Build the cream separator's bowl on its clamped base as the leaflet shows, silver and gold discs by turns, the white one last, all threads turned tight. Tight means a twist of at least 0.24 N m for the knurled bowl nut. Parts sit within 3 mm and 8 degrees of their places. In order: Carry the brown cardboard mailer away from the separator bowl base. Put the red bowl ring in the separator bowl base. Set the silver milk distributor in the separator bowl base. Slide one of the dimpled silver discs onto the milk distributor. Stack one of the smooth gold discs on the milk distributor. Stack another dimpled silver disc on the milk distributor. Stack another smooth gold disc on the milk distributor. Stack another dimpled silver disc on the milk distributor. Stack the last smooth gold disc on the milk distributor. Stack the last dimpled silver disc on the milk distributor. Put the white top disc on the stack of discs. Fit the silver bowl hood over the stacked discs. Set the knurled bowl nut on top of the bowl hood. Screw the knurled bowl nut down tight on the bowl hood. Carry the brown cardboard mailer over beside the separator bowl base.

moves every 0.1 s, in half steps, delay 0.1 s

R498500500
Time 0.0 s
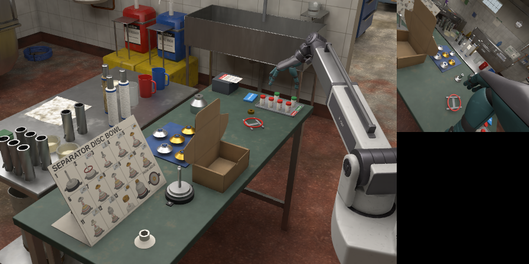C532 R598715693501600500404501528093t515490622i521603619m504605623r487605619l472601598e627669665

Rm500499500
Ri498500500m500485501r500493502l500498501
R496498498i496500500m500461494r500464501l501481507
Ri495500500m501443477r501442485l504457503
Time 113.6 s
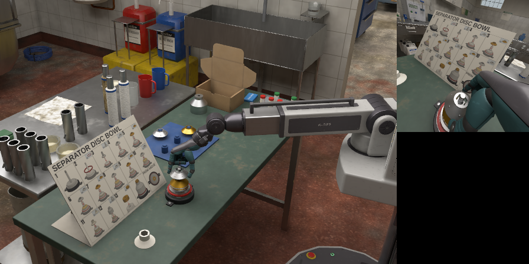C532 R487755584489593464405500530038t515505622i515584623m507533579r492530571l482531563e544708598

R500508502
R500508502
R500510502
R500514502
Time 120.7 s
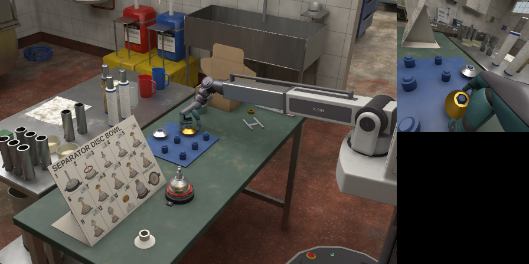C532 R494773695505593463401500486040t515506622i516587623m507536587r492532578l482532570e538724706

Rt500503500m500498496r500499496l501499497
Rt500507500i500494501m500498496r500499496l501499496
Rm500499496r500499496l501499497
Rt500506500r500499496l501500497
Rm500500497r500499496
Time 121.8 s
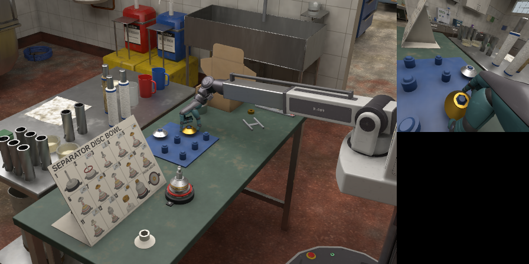C532 R494772695505593463401500486038t515505622i515584623m507534579r492530571l483531564e538723706

R497454434500508500500
R495462407500510500500
R495474397500510500500
R495480395500510500500
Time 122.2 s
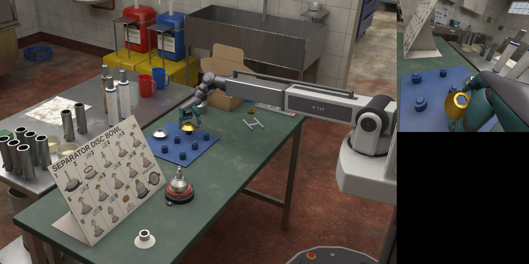C532 R493762682503593463400500492038t515505622i515584623m507534579r492530571l483531564e539714693

R495480395500510500500
R495478395498510500500
R495480397498510500500
R493480395498510500500
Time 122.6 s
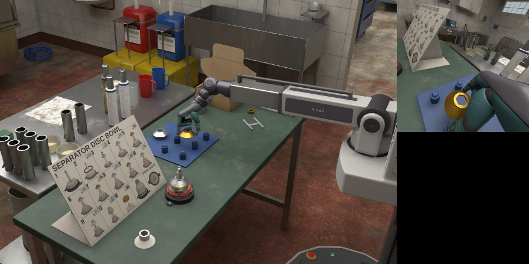C532 R492757659500593463400500500038t515505622i515584623m507534579r492530571l483531564e541710670

R493480397500510500500
R495480397500510500500
R495480397498510500500
R493478395498510500500
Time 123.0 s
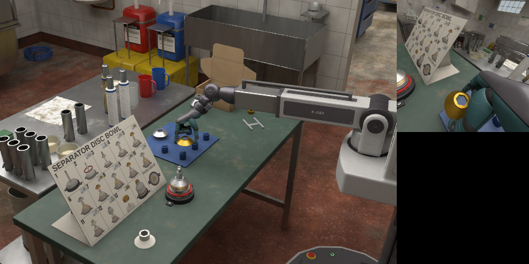C532 R490753636497593463400500508038t515505622i515584623m507534579r492530571l483531564e543706648

R493478395500510500500
R495480397500510500500
R495480397498510500500
R495478395498510500500
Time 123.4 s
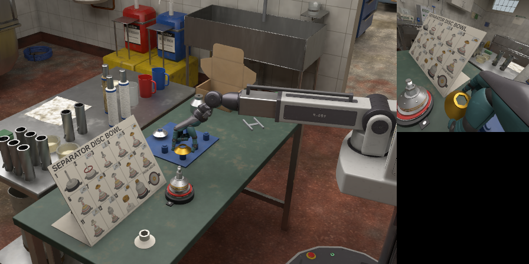C532 R489748613494593464401500516038t515505622i515584623m507534579r492530571l483531564e544703626

R495480397500510500500
R495494403500510500500
R496518417498510500500
R496538444498510502500
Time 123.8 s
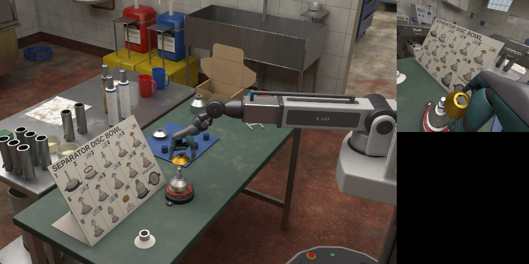C532 R487745591492593464403500523038t515505622i515584623m507534579r492530571l483531564e544700605

R498546478498508502500
R500538498
hold
R500502504
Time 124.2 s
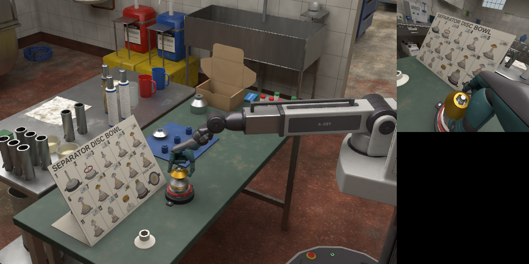C532 R487754583489593464404500529038t515505622i515584623m507534579r492530571l483531564e545707598

hold
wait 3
R500500504500502498500
hold
R500498504500500500500
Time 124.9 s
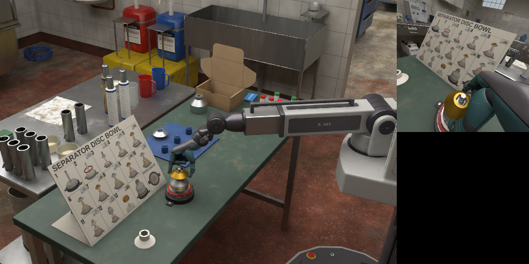C532 R487754583489593464404500529038t515505622i515584623m507534579r492530571l483531564e544707598

hold
hold
R498502504498500500500
R498504504496500500500
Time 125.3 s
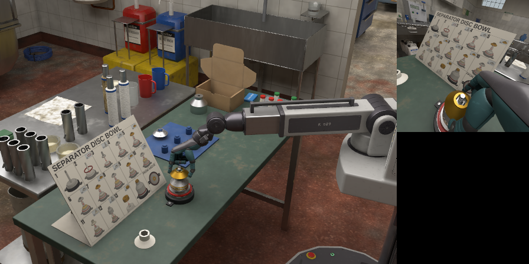C532 R487754583489593464404500529038t515505622i515584623m507534579r492530571l483531564e545707598

R498506502
R498508502
R500508502
R500508504
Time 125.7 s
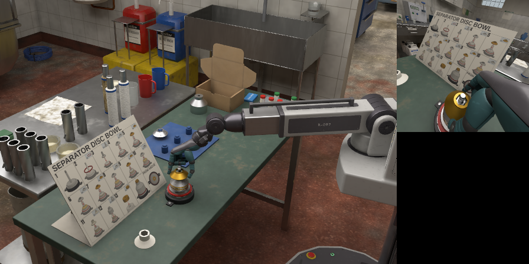C532 R486755583489592462404501529038t515505622i515584623m507534579r492530571l483531564e544708599

R500510504
R500512502
R500516502
R500520502
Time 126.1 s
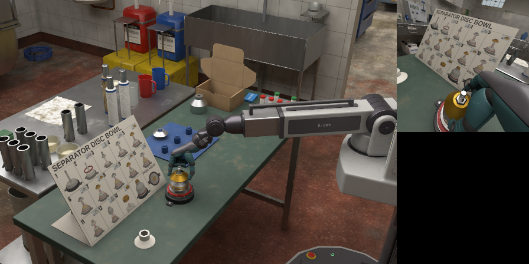C532 R487757584489592462404501529038t515505622i515584623m507534579r492530571l483531564e544710599

R500520502
R500518502
hold
hold
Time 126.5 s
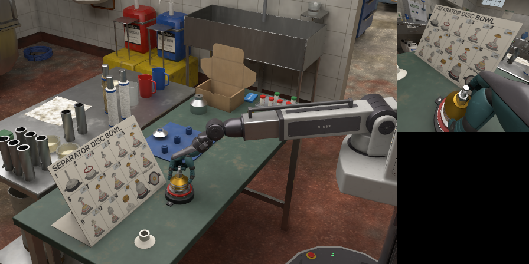C532 R487762583489592462404501529038t515505622i515584623m507534579r492530571l483531564e544714599

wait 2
Rt500503500i500498500
Rt500501500i500501500r500500499
Rt500499500r500500499
Rr499500500
Rt500498500i500501500r499500500
Rr500500499
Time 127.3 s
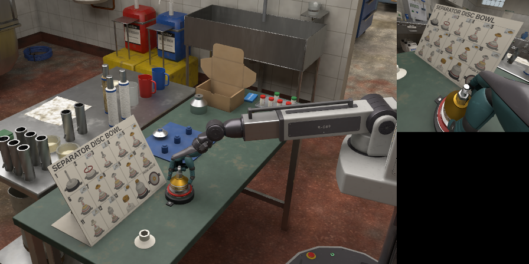C532 R487762583489592462404501529040t515504622i515585623m507534579r492530571l483531564e544714599

Rt500495500i500505499r501500500
Rt500496500i500507499m500501504r500501503l500500502
Rt500499500i500506499m500502506l500500504
Rr499501503l500500504
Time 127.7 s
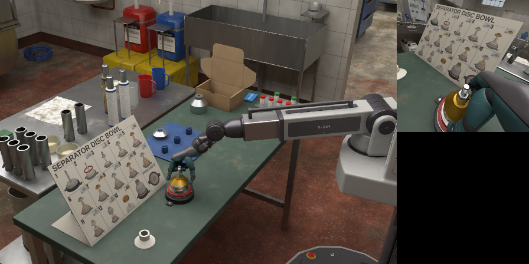C532 R487762583489592462404501529047t515500622i515590622m507534580r492530572l483531564e544714599

R497488508m500501504r499501503l500500504
R497464518i500501500l500501502
R495460542500504500500r500500502l500501502
R493478576500508500500l500501502
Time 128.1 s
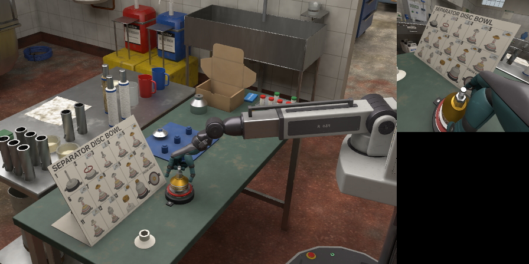C532 R486760584489592462404501529048t515501622i515593622m507536586r491531576l482531568e544711600

R489498597500510500500
R489508605500510500500
R486510607502510500500
R487510603502510500500
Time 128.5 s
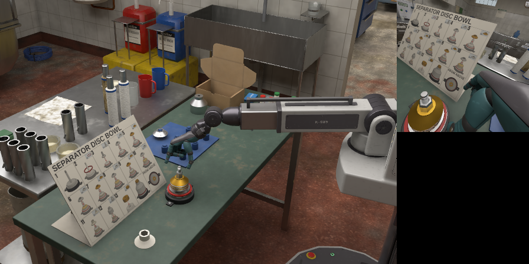C532 R485756604487592463407501536049t515501622i515594621m507536586r491531578l482532570e543709614

R485508605500510500500
R481508605500508500500
R477508603502508500500
R475508602502510500500
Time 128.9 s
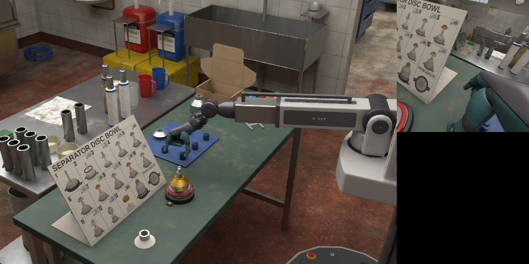C532 R481758626485592464409501542049t515501622i515594621m507536586r491531578l482532570e540711631

R473508600502512500500
R469508600502512500500
R467508602502510500500
R467506600502510500500
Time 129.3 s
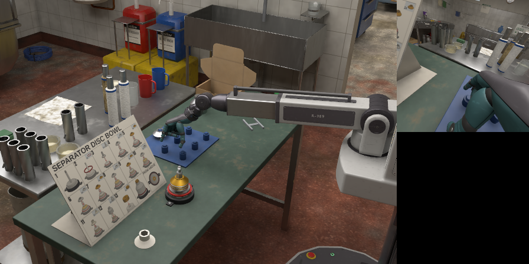C532 R476760646482592466412501548049t515501622i515594621m507536586r491531578l482532570e534713647

R465506600502510500500
R465506598500510500500
R467508596500510500500
R470506590502510500500
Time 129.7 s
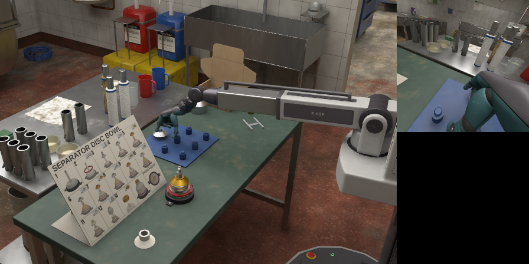C532 R468762670480593468416501555049t515501622i515594621m507536586r491531578l482532570e526714664

R475506574502508502500
R480504557
R488502533502504500500
R495500516
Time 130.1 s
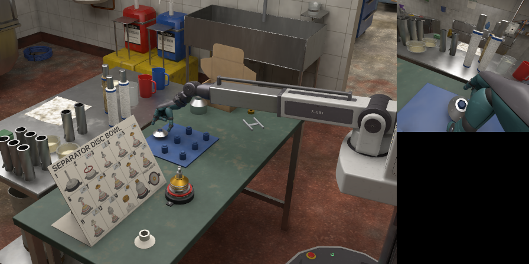C532 R462763687478593469419500559049t515501622i515594621m507536586r491531578l482532570e520715678

hold
R502500500500500500500
hold
R500512502
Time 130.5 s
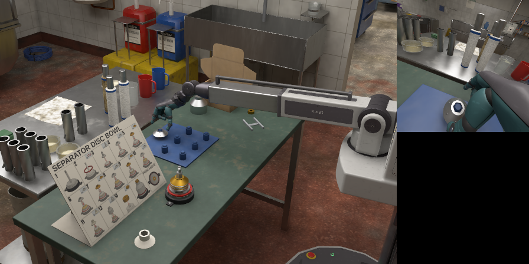C532 R462763688478593470420500560049t515501622i515594621m507536586r491531578l482532570e519715679

R500536504500498500500
R500548504
R500544502500498500500
R500530500
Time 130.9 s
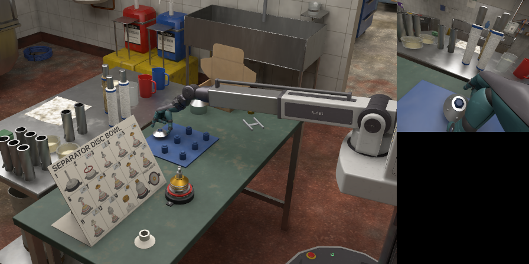C532 R462770689478593470419500559049t515501622i515594621m507536586r491531578l482532570e519721679

hold
hold
hold
hold
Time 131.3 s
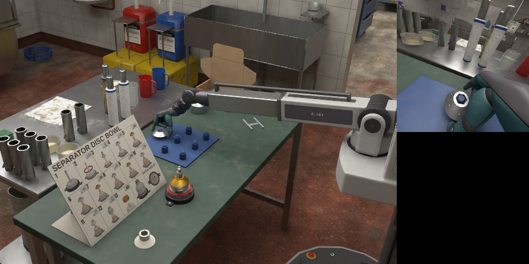C532 R462774689478593470419500559049t515501622i515594621m507536586r491531578l482532570e519724679

hold
R500500500
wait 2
R502500500
hold
Rt500501500i500498501
Rt500505500i500495501
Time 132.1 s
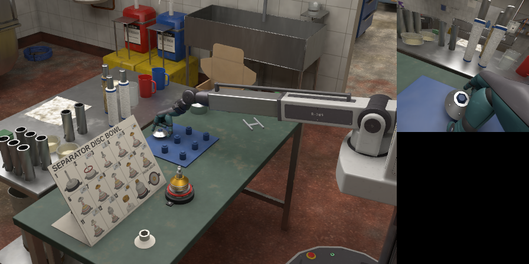C532 R462774688478593470419500559049t515501622i515594621m507536586r491531578l482532570e519724679

hold
R500500500i499495501
Rt500503500i500495501
hold
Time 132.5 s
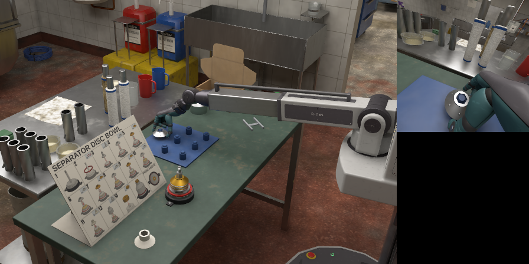C532 R462774688478593470419500559042t515505622i515588622m507536586r491531578l482532570e519724679

Rt500501500i500499500
Rt500502500i500495501m500500499r500500498l501500500
Rt500503500m500499497r500499496l501500497
Rt500504500i500494501m500498496l501499497
Rt500505500m500498496r500499496l501499497
Rm500499496r500499496l501500497
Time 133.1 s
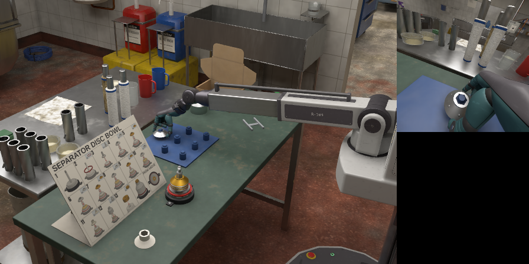C532 R462774688478593470419500559039t515505622i515585623m507535584r491531576l482532567e519724679

Rr500499496
Rm500500497
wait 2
R500494502
R500470502
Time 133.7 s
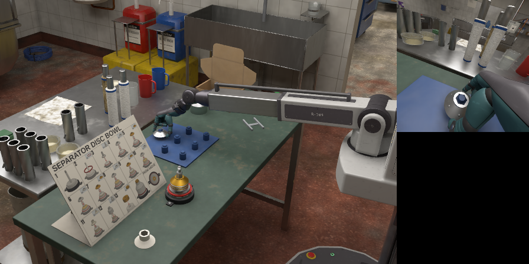C532 R462773688478593470419500559038t515506622i515585623m507534579r492530572l483531564e519724679

R502444496500498500500
R508434467500494500500
R515440435500492500500i500496500r500500498l501500500
R522458415498492500500
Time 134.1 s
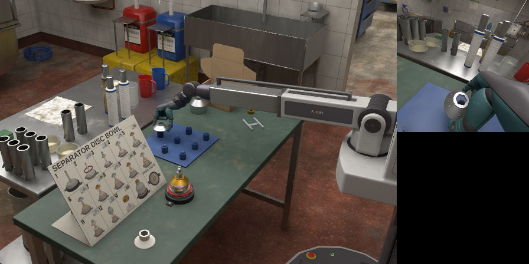C532 R463762683479593470417500556039t515505622i515584623m507534579r492530572l483531564e520716677

R525474404498492500500
R525482402500494500500
R523484401500494500500
R523482399498492500500
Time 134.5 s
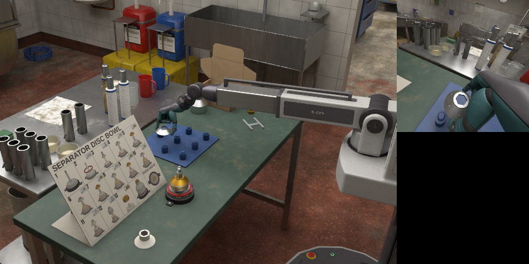C532 R468756662480593469415500552039t515505622i515584623m507534579r492530571l483531564e526710660

R525482400498492500500
R525482402500492500500
R525482400500492500500
R525482402498492500500
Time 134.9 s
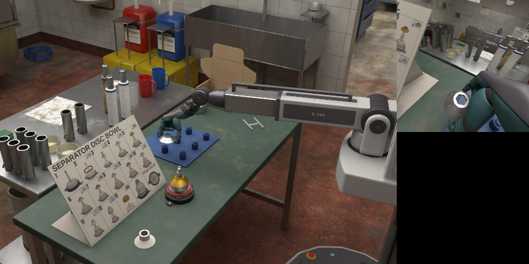C532 R473753643482593468412500548039t515505622i515584623m507534579r492530571l483531564e532706642

R525484402498492500500
R523484401498492500500
R523482399498492500500
R525480402498492498500
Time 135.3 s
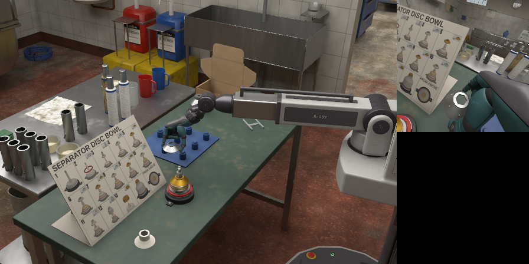C532 R479749618484593466409499542039t515505622i515584623m507534579r492530571l483531564e537703624

R525482402500492498500
R525484402500492500500
R523488405498492500500
R520508415498492500500
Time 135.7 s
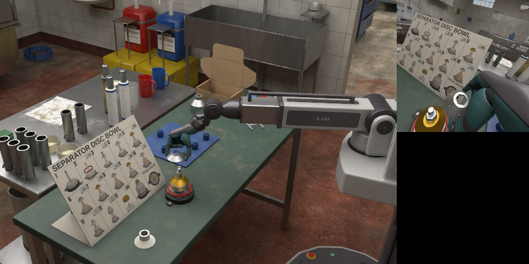C532 R484745595486593466407500537039t515505622i515584623m507534579r492530571l483531564e542700607

R517530433498492500500
R511544463498494500500
R503546492498496500500
R500528502
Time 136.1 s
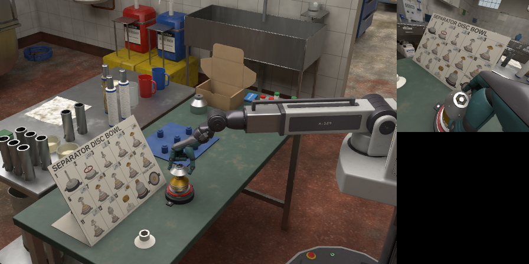C532 R487752583488593465406500533039t515505622i515584623m507534579r492530571l483531564e545704597

R498508504500498500500
hold
hold
R500500502
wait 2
R498500504
R498502504
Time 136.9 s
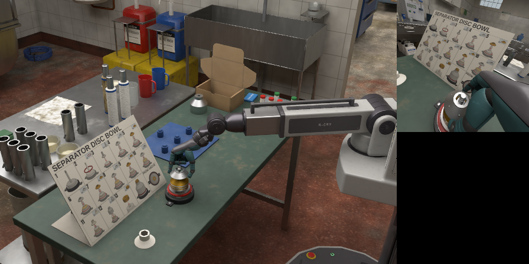C532 R487754583488593465405500532039t515505622i515584623m507534579r492530571l483531564e545707597

R500504504
R500506502
R500508502
R500508502
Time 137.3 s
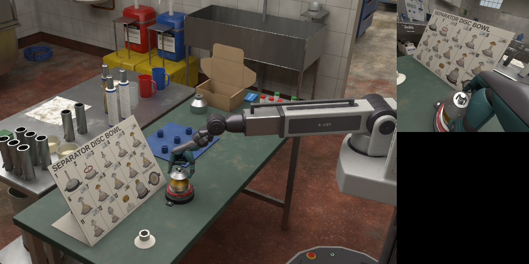C532 R487755583488593465405500532039t515505622i515584623m507534579r492530571l483531564e545708597

R500506502
R500508502
R500510502
R500512504
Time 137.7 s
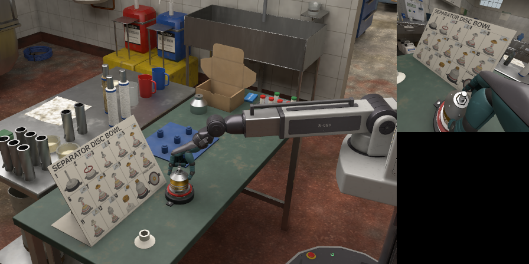C532 R487757583488593465405500532039t515505622i515584623m507534579r492530571l483531564e545709597

R498510504
R498512502
R500516502
R500514502
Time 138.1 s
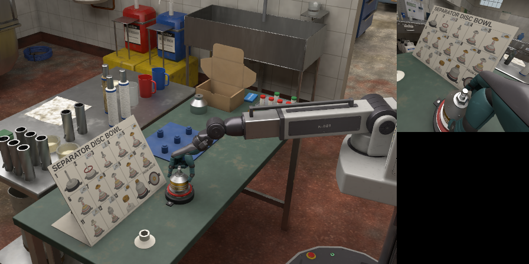C532 R487759583488593465405500532039t515505622i515584623m507534579r492530571l483531564e544712597

hold
hold
hold
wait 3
R500502504
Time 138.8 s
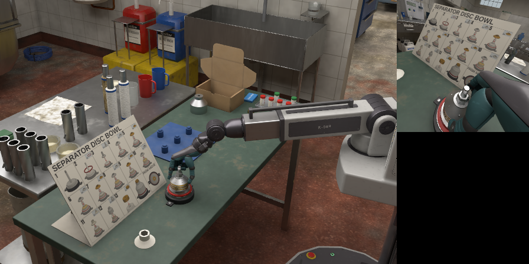C532 R487761584488593465405500532039t515505622i515584623m507534579r492530571l483531564e544713597

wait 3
Rt500502500i500498500r500500499
Rt499500500i499500500r500500499l500500499
Rt500499500i500501500r499500500l499500500
Ri500501500r499500500l500500501
Rt500499500i500501500r500500501l501500501
Rt500498500i500501500r501500500l501500500
Rt500496500i500503500
Rt500498500i500504500m500500501r500500501l500500501
Rt500501500i500504500m500501505r499501503l500500504
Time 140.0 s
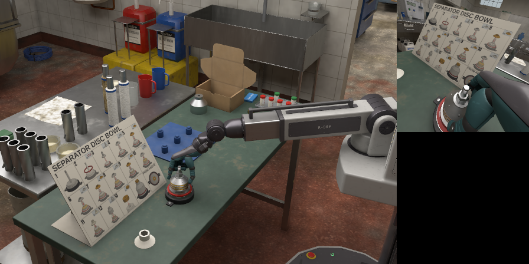C532 R487761584488593465405500532043t515502622i515587623m507534579r492530572l483531563e544713597

Rm500502506l500501506
R500482502t500502500m499502506r500501503
R500454502500498500500i500501500r500501503
R493438487500496500500l500501502
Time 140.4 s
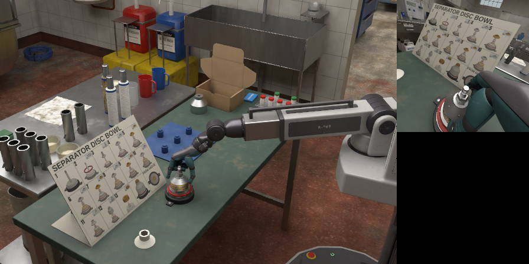C532 R487760584488593465405500532045t515503622i515591622m507535584r491531576l482531568e545712597

R483434463500496500500l500501502
R470458436500494498500
R464496417502494498500m500500501
R458518407502496500500
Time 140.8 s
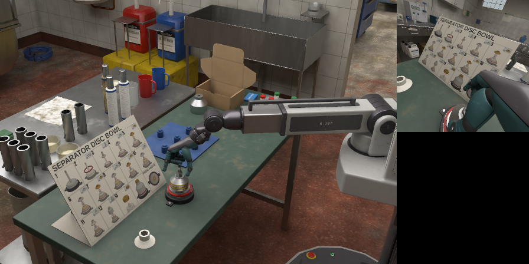C532 R483748576490593465404500529045t515503622i515591622m506536586r491531578l482532570e540702591

R459524405500496500500
R459524405500494500500
R460526407500494500500
R461526405500494500500
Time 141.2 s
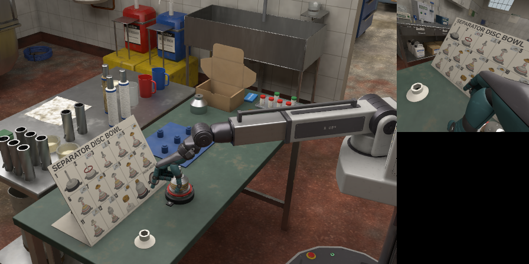C532 R474753555492594466403500525045t515503622i515591622m506536587r491532578l482532570e530706574

R460524407
R460524409500496502500
R464522417500496502500
R469518432500496500500
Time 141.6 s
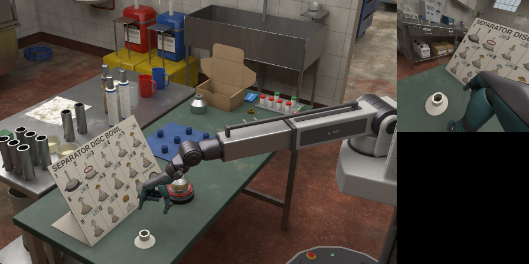C532 R465759534493594466402500521045t515503622i515591622m506536587r491532578l482532570e520711556

R478512448
R486508469500498500500
hold
hold
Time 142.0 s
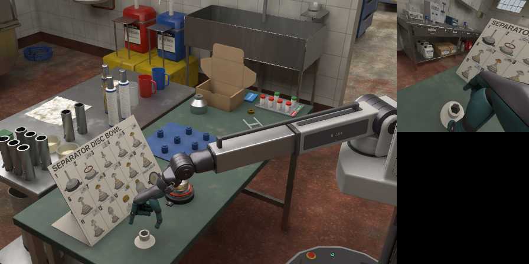C532 R460762522494594467402500519045t515503622i515591622m506536587r491532578l482532570e514713546

hold
hold
hold
R500498502
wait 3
R498516504t500503500i500497501
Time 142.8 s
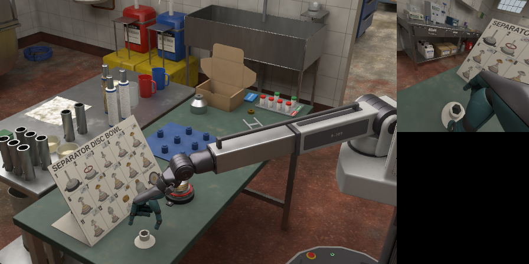C532 R460762521494594467402500519045t515503622i515591622m506536587r491532578l482532570e514713546

R498532504t500506500i500493501
R498538502t500509500i500490501
R500536502t500510500i500490501
R500530502t500508500i500496500
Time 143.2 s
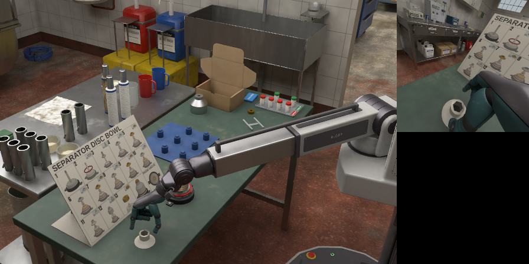C532 R459767522494594467402500519037t515508622i515585623m506536587r491532578l482532570e513718546

R500522502t500505500i500496500
R500512502t500495500i500498500m500500499r500500499
R500504502t500498500i500495500m501499497r500499496l501499498
Rt500498500i499500500m500501500r500499500l500500501
